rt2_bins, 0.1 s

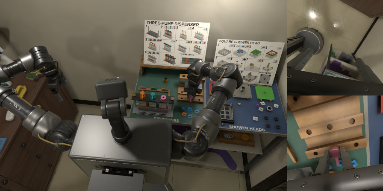R 576 -313 906, 0 0 -100, -6 -100 0, 27. L 380 420 1166, 0 0 -100, 99 16 0, 110. Base. Camera -260 -150 2057, 58 11 -81, 11 -99 -6

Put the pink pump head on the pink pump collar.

0 128 128 137 128 128 128 207 128 128 128 128 128 128 0 128 128 128
